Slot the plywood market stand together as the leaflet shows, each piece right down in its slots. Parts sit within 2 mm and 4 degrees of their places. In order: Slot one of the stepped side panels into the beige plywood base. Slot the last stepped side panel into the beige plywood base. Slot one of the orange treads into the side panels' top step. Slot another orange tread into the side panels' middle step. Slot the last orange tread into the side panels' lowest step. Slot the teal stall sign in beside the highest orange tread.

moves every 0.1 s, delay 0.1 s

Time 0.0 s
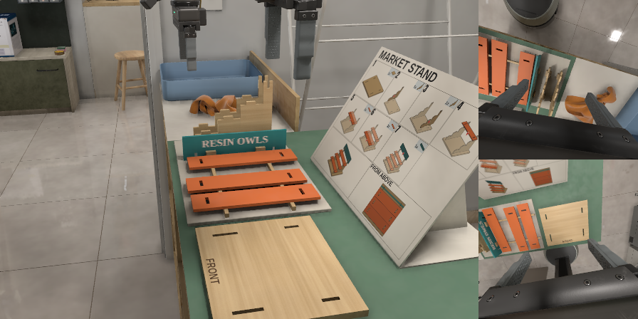C525 R516540407500600500524500403110e482470355 L470565518500600500476500597110e415488540

hold
R500497500 L500497500
R500491500e500491500 L500491500e500491500
R500483500e500482500 L500482500e500482500
R499474499e500475500 L500474500e500475500
R499470499e498473501 L499470499e499473499
R499472500e498474501 L499472499e500475499
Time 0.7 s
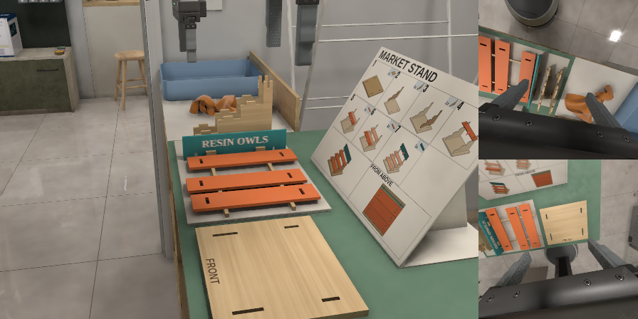C525 R516533407500600500524500403110e482461355 L470558518500600500476500597110e414480540

R500475500e499476501 L500475499e500476500
R500478500e501478500 L500478500e500478500
R501477500e501477500 L501478500e500477500
R500478500e501477499 L500478500e500477500
R500482500e502479498 L500482500e501479501
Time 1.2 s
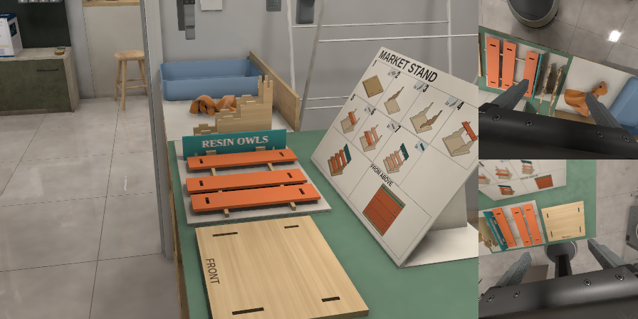C525 R516521407500600500524500403110e482450355 L470546518500600500476500597110e415469540

R499490499e502487498 L499489500e500487501
R500496499
hold
hold
hold
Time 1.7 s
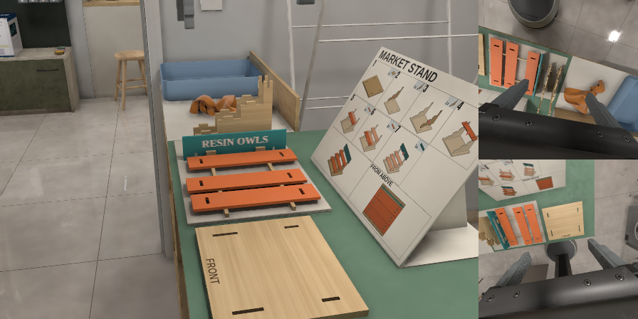C525 R516518407500600500524500403110e482447355 L470543518500600500476500597110e415466540

hold
B500500498
B500500488
R500500500 B500500471
R501500498 L502500498 B500500454
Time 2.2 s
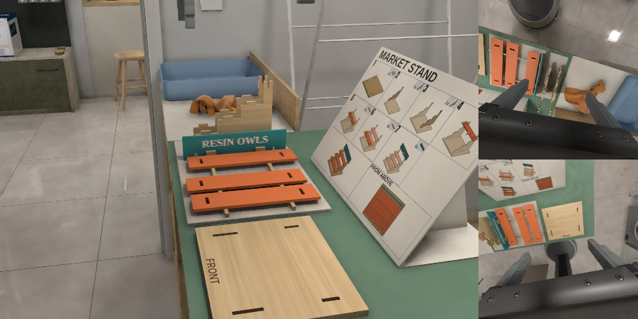C525 R516517404500600500522500402110e481447351 L472543516500600500478500598110e420466539

B500500442
R501500495 L502499495 B500500433
B500500428
B500500429
B500500435
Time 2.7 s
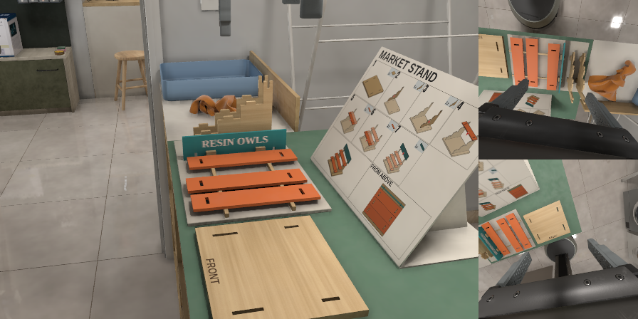C525 R515518371500600500500500400110e468447326 L498543489500600500500500600110e453466523

B500500445
B500500459
L500500502 B500500475
R500500502
R500500504 L499500504
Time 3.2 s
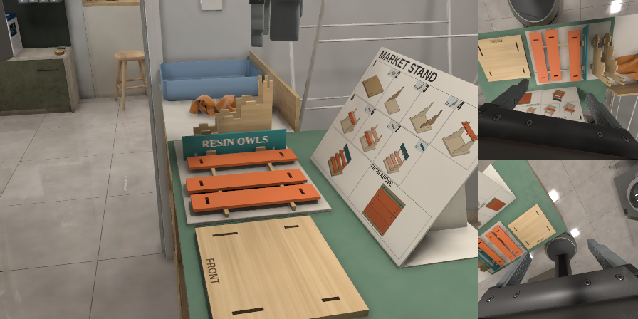C525 R509518349500600500484500401110e458447314 L511543468500600501516499599110e469466511

hold
hold
hold
hold
hold
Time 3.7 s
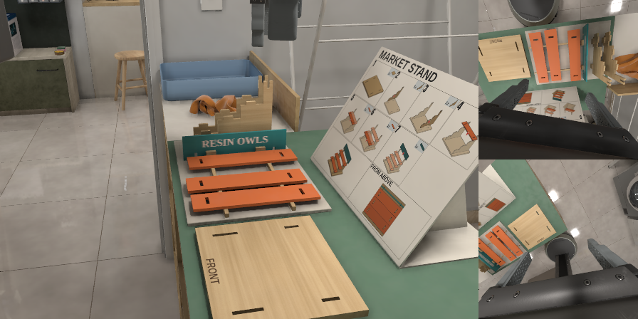C525 R510518350500600500485500401110e459447315 L510543470500600500515500599110e468466512

hold
hold
R492500493e495495487 L500500501500506500500e499495499
R484500483e488489475 L500501501500514500492e497490498
R474499470e478481461 L499503504500523500500e494485499
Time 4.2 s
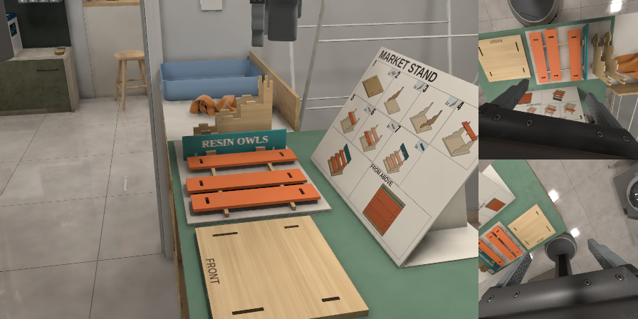C525 R508518349500600500485500401110e457445311 L511543470500600500520500598110e468464512

R466499463e472478457 L497506507500529500476e493490503
R461499459e469482451 L495511516500535500500e491499509
R459500460e470490449 L495518525500539500478e490508516
R462500462e472496452 L495524533500542500500e488513520
R467499466e472495460 L495527536500542500482e487515522
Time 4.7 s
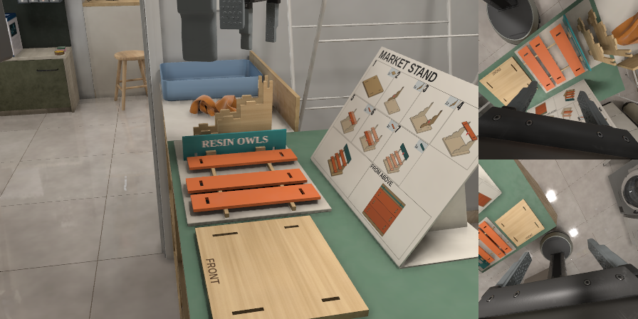C525 R492518331500600500485500401110e443438289 L509548477500600500567500574066e464464516

R473500472e475496471 L494529537500542500500e486516522
R480499479 L493529536500541499492e485516521
R488499488 L493530536500542499500e485522522
L493530537500542499496e485523521
L494531536500542500500e486528520
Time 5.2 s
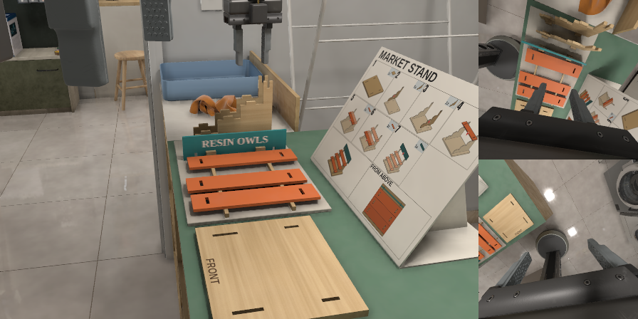C525 R481518321500600500485500401110e435437279 L506562494500600500599500515042e457473526

L494531535500542500497e487526517
L494529531500542500500e488525515
L494525527500542499500e489521512
L495522521500542499500e491515509
L496520518501542499500e493515507
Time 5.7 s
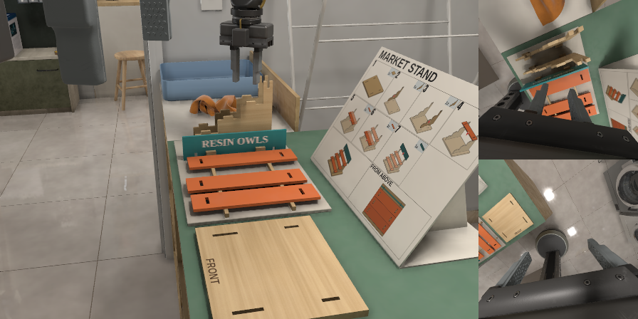C525 R482518321500600500485500401110e435437280 L503576509500600499586500448039e452484533

L497518514501541499500
L498516510500540500503
L499513506500536500500e499511502
L499509504500531500500e499510502
L499506502500524499495e500506500
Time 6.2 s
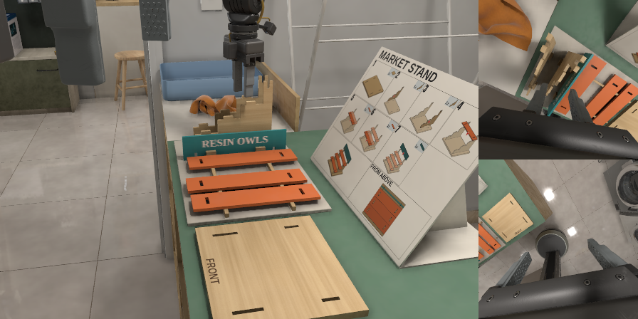C525 R482518321500600500485500401110e435437280 L502584515500600500537500407042e450490535

L500504500500517499500
hold
L500500499500503500500
hold
hold
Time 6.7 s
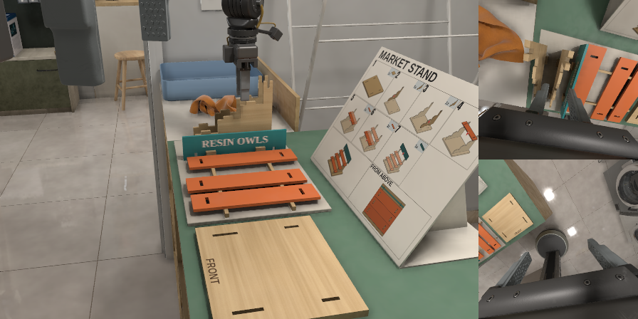C525 R482518321500600500485500401110e436437280 L502585515500600500518500402037e451490534

hold
L500500500
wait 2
L499508501
L499517502e501513500
L499525502
L500527502
L500526500
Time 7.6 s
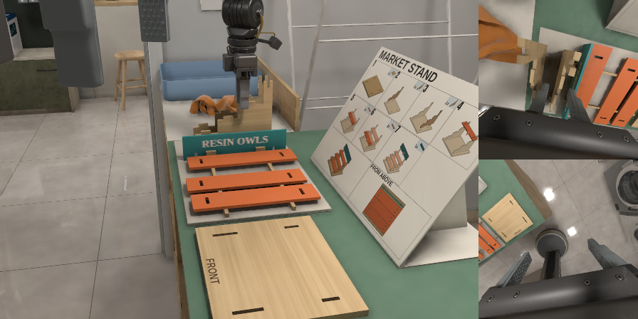C525 R482518321500600500485500401110e435438280 L502593516500600500518500402037e452494534

L500524500
L500519499
L500515500
L500508500
hold
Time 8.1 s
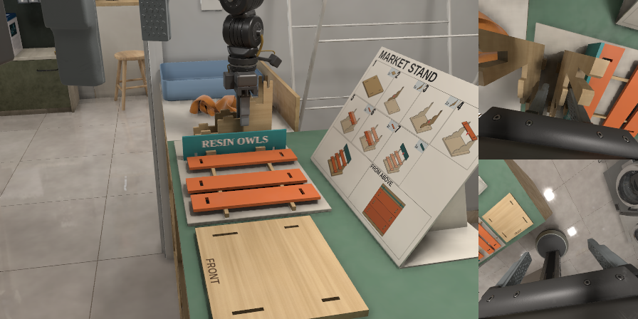C525 R482518321500600500485500401110e435437280 L502602516500600500518500402037e454498532

R500500500 L500500500
L500500500500500500463
hold
hold
hold
hold
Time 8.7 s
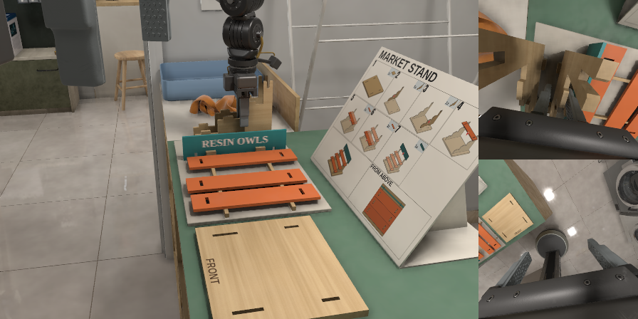C525 R482518321500600500485500401110e435438280 L502602516500600500518500402012e454498532

hold
hold
hold
L499487500
L500474499
L501459493
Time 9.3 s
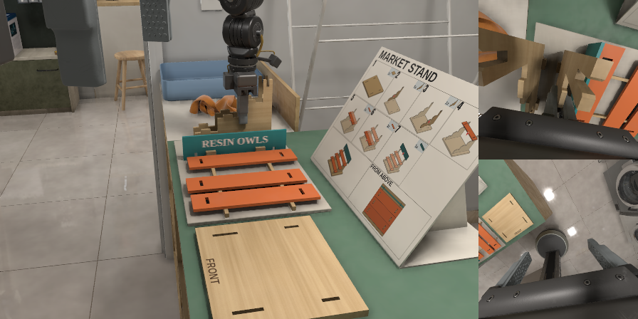C525 R482518321500600500485500401110e435438280 L502598515500600500518500402005e453497533

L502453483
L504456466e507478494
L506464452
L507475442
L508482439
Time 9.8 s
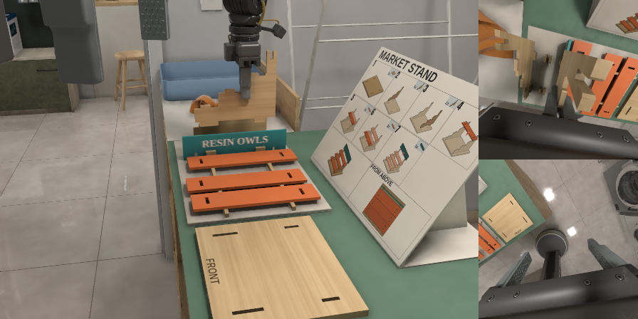C525 R482518321500600500485500401110e435437280 L504580499500600500518500402005e457488530

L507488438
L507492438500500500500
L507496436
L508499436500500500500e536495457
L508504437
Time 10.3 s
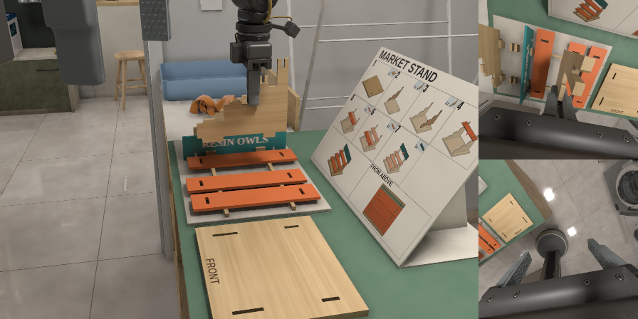C525 R482518321500600500485500401110e435437280 L508576470500600501518501402000e473485514

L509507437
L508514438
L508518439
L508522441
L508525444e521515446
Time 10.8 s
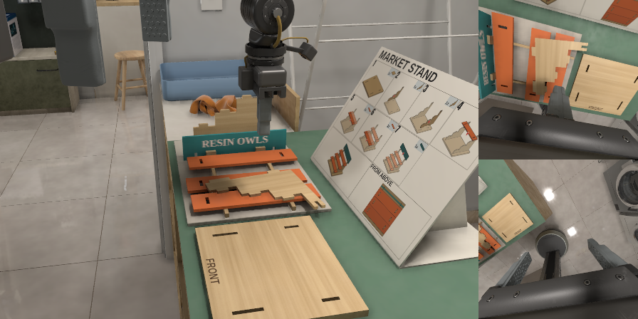C525 R482518321500600500485500401110e436437280 L512583440500600501518501402000e487490490

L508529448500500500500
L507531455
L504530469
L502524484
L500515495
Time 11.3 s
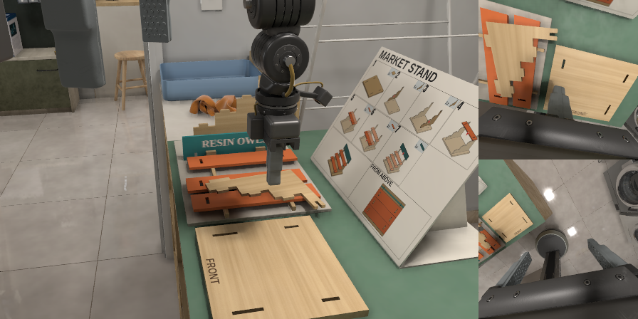C525 R482518321500600500485500401110e436437280 L514597422499600501518501402000e492499470

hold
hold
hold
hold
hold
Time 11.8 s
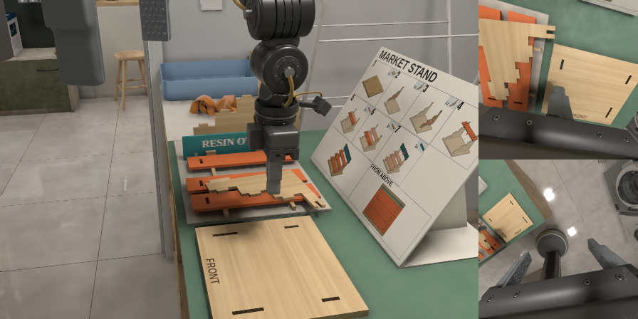C525 R482518321500600500485500401110e436437280 L514598421500600501518501402000e492500470

hold
hold
L503499506501506501515
L506499512502512501534
L509499517503518501500
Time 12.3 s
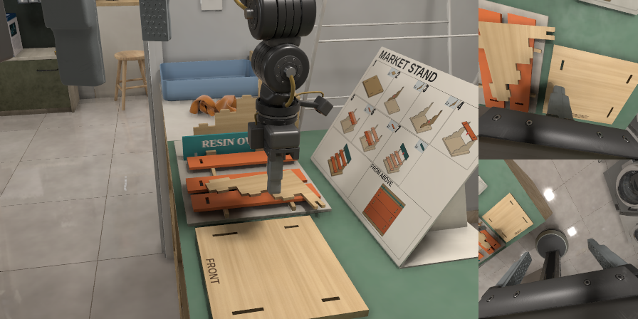C525 R482518321500600500485500401110e436437280 L515598423499600502512502401010e493499470

L509500519503520501539
L510499519503520502500
L510499519504520503523
L509499517504521503500
L507500516503521503508
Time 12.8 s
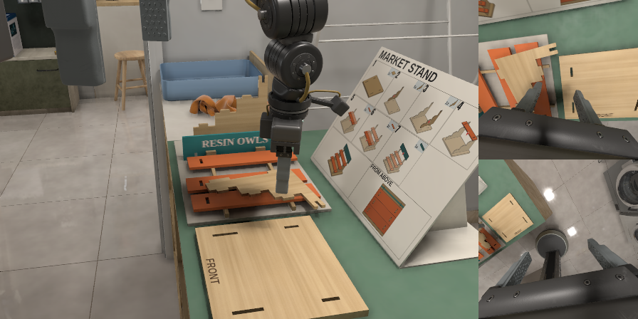C525 R482518321500600500485500401110e436437280 L520598432497600508478507403062e493496470

L507500515503521502500
L506500514503520503506
L506500514503520503500
L505501513502520504504
L505501512502521504500
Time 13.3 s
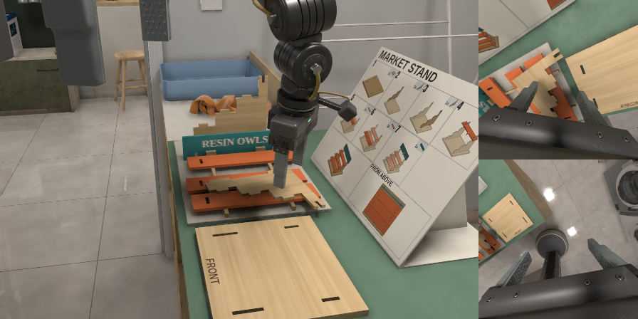C525 R482518321500600500485500401110e436437280 L523598439495599514447509416080e493495468

L505501511503521504503e502502496
L504501510503520504500
L504503511503520504500
L503503510502520505500
L503504509502520505504e501507496
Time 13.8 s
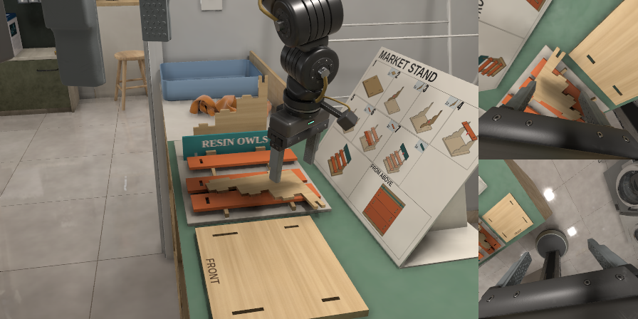C525 R482518321500600500485500401110e435437280 L525599444494598520421507439083e493495465

L502504508502520506500
L501506507502519505500
L501505505502517505500
L500505504502514504500
L499503502501509503500e499505497
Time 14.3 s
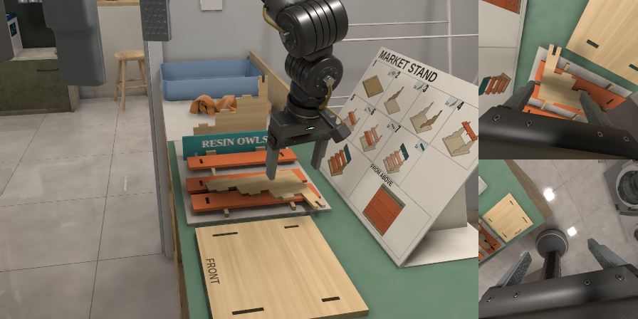C525 R482518321500600500485500401110e435437280 L526601447492597525406501465087e493498462

hold
hold
hold
hold
L499508502500500500503
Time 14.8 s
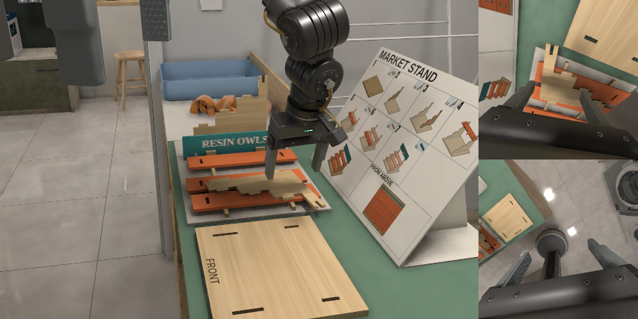C525 R482518321500600500485500401110e436437280 L525602447492596525405500468087e493499462

L499517504
L498523506
L498521506e498521505
L498518505499500500496
L498514504
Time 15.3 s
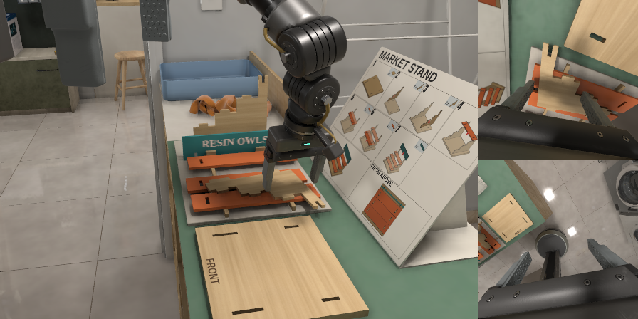C525 R482518321500600500485500401110e436437280 L525610449491596525405500468090e493506463

L499508502
hold
hold
L501500500501500500482
hold
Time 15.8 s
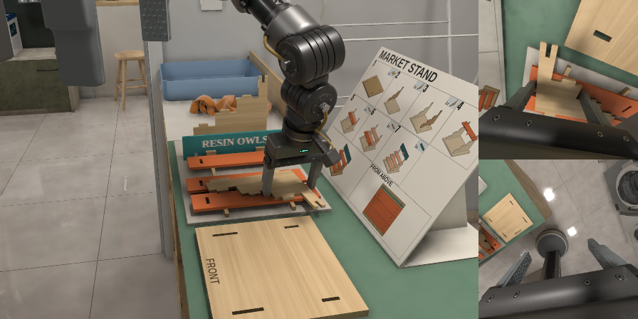C525 R482518321500600500485500401110e436437280 L524612450491597525405500468078e493508463

L500500500500500500500
hold
hold
hold
L500489500498500499500
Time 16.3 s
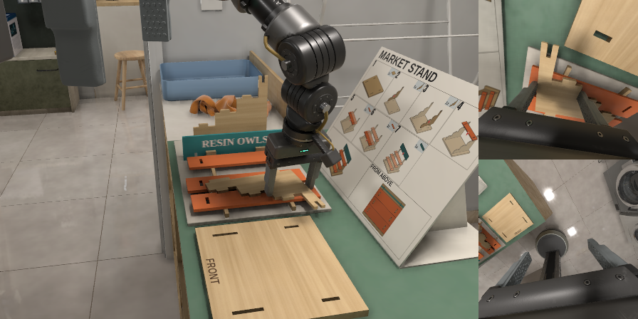C525 R482518321500600500485500401110e436437280 L524612450491597525405500468078e493508463

L500478498494500498500
L500469495488501497500
L499468491482501497500
L499467489479501496500
L499469487478502496500
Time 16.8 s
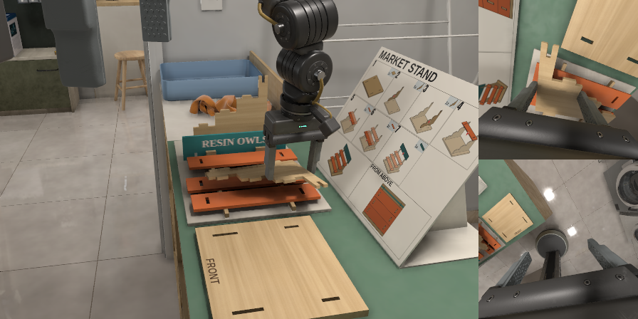C525 R482518321500600500485500401110e436437280 L524600447497600505405498470078e490498481

L499474485478502496500
L498480483478502496500
L499485483478501496500
L498489483478502495500
L499491484478501495500
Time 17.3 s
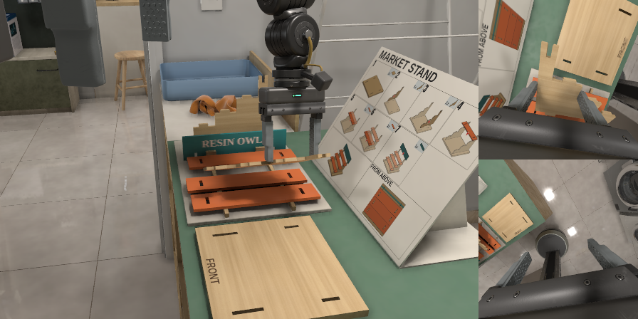C525 R482518321500600500485500401110e436437280 L524591439503595470404495474078e482497501

L498493484479501495500
L499494483479501495500
L498496483478502494500
L499497483478502494500
L499498485478501494500
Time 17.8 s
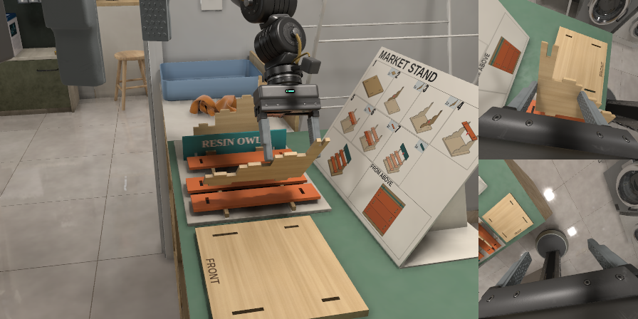C525 R482518321500600500485500401110e436437280 L523588431510579439403495478078e474506513

L499499486478501494500
L499500487478501494500
L499501488478501494500
L499503489479501494500
L499505490479500494500
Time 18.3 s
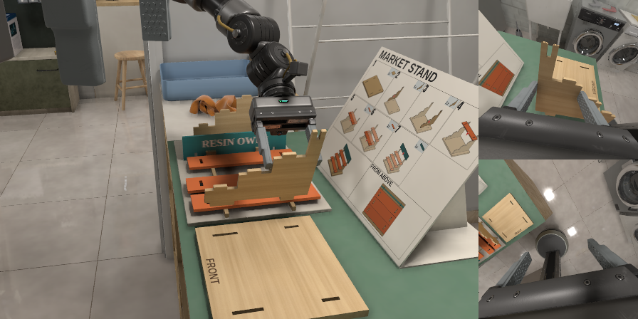C525 R482518321500600500485500401110e436437280 L523588425515552416402497481078e467519518

L499506492479500494500
L499507495481500495500
L500507498484500495500
L500505499
L499503499496500499500
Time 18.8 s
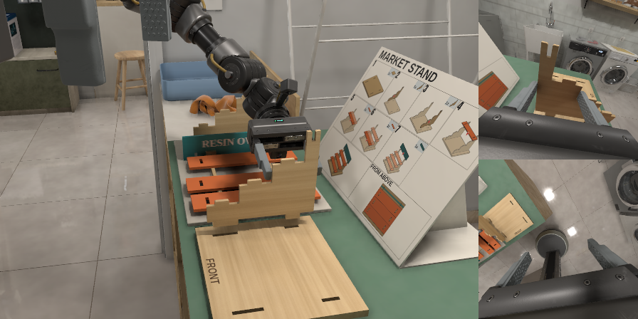C525 R482518321500600500485500401110e436437280 L523591423518526405402500482078e463533516

hold
hold
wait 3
L500502500
L499504501
L499506501
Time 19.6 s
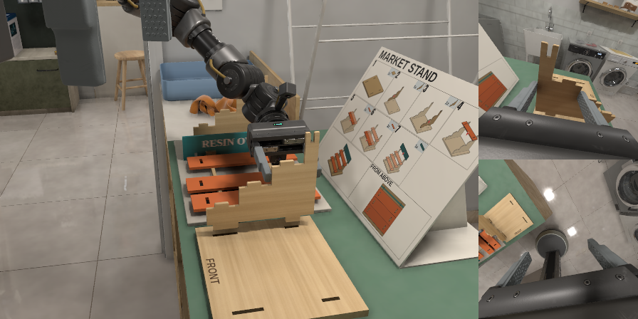C525 R482518321500600500485500401110e436437280 L523592423518525405402500482078e463533515

L500507501
L500507500
L500507500
L499509499
L500510499
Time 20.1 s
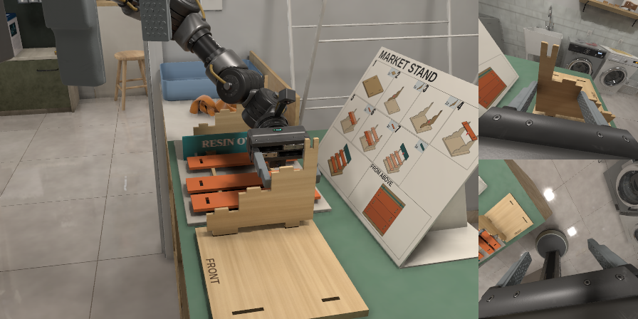C525 R482518321500600500485500401110e436437280 L523595423518525405402500482078e463535514

L500508500
L500503500
hold
hold
L500500500500500500514
L500500500500500500507
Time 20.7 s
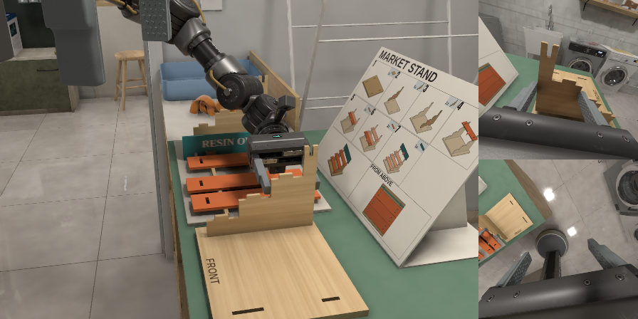C525 R482518321500600500485500401110e436437280 L522597423518525405402500482078e463537513

hold
hold
hold
hold
L498498506
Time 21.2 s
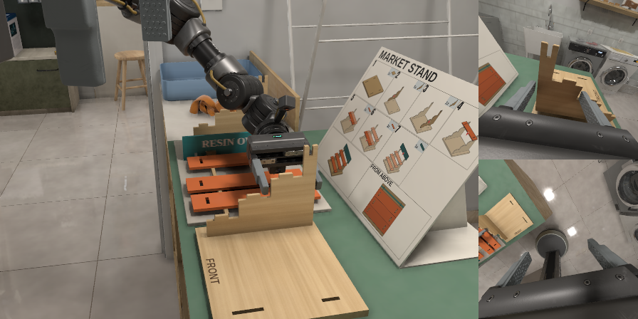C525 R482518321500600500485500401110e436437280 L523597423518525405402500482085e463537513

L496495517
L496495523502499503500
L496496520505498508500
L497498514507496513503
L498498511509495516500
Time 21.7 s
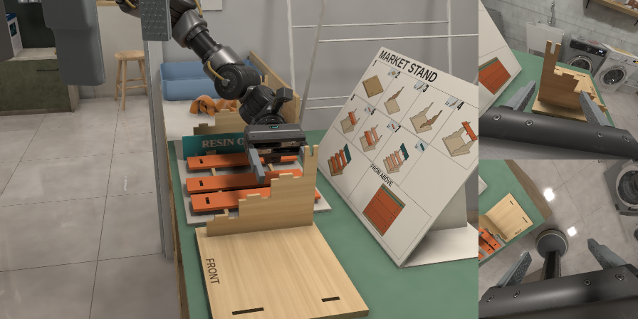C525 R482518321500600500485500401110e436437280 L521596431518531407403492479087e460531519

L497499512511494518494
L496497515511494517500
L495495520511493517490e500473511
L494492524511492516500e497473513
L494490528511491516494
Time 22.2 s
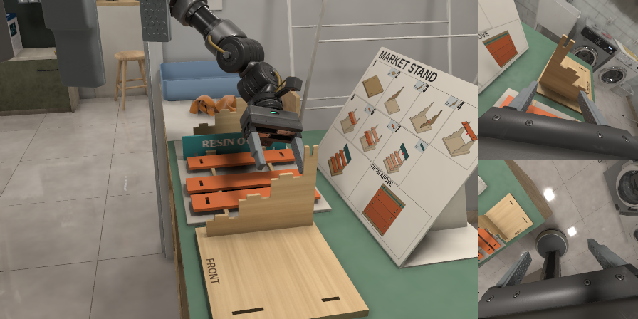C525 R482518321500600500485500401110e436437280 L519594439516552416411471465078e460520524

L492489532511491516500
L491486537511490516494
L489483542511490515500
L488481547512489515492
L488480550512489514500
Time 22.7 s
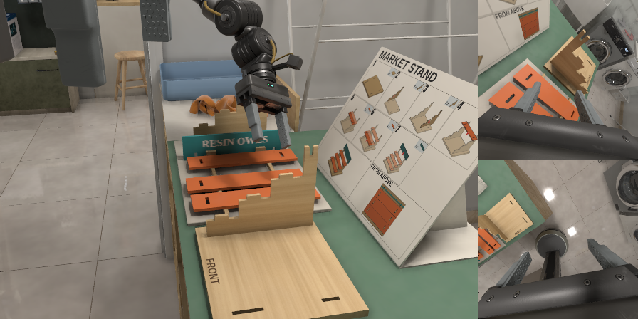C525 R482518321500600500485500401110e436437280 L515587457514570430428458445058e453509532

L488481553512489514494
L487482554511488513500
L487484554511487513494
L488485555512487512500
L488488555513487511496
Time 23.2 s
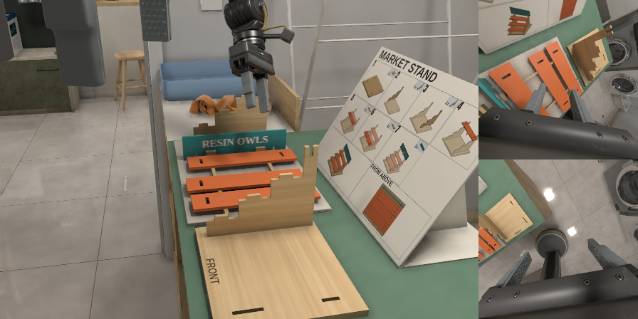C525 R482518321500600500485500401110e436437280 L509579483510584447451458424046e444500538

L488490555513486511500
L488493555512485510500e490489506
L489496556512485510500
L490500553513485509496
L491503548513485508500
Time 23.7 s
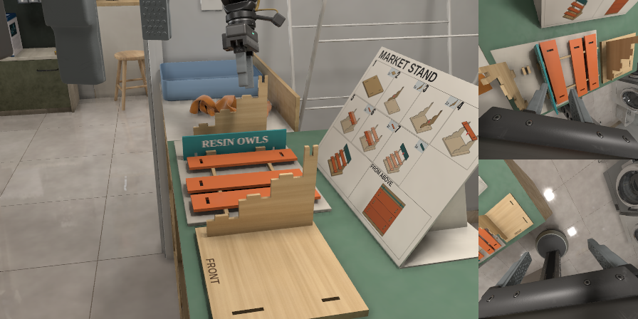C525 R482518321500600500485500401110e436437279 L503576509507594467477469408038e440496541

L493506541513485507500
L494508535513484507500
L495512528514484506500
L496515522514484505500
L497516515513485504503
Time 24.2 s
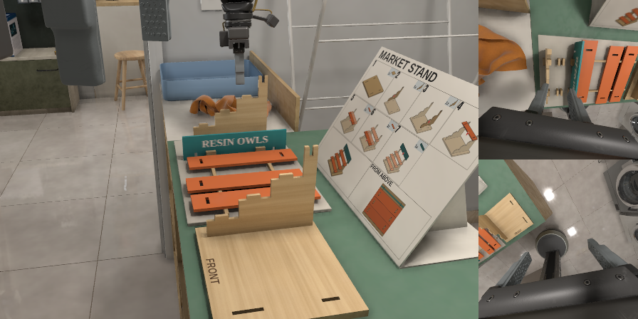C525 R482518321500600500485500401110e436437279 L500580525502599489505488401038e441496540

L498515509511487503500
L499511504508491502497
hold
L500502500
hold
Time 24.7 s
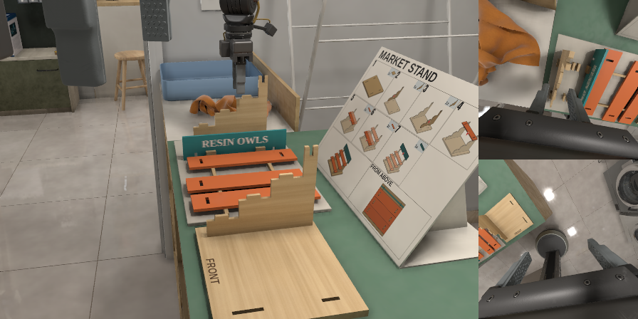C525 R482518321500600500485500401110e436437279 L500585527500600500518500402036e444498539

hold
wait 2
L500508500
L500517500
L499526501
L500528501
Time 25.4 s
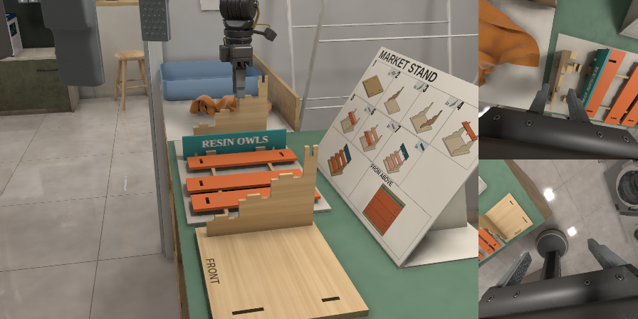C525 R482518321500600500485500401110e436437279 L500590527500600500518500402036e445499538

L500527501
L500524500
L500519499
L499515500
L500508500
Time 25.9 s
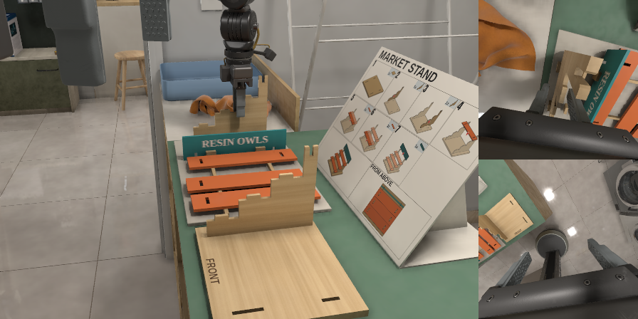C525 R482518321500600500485500401110e436437279 L500601528500600500518500402036e447503537

hold
hold
L499500500500500500464
hold
hold
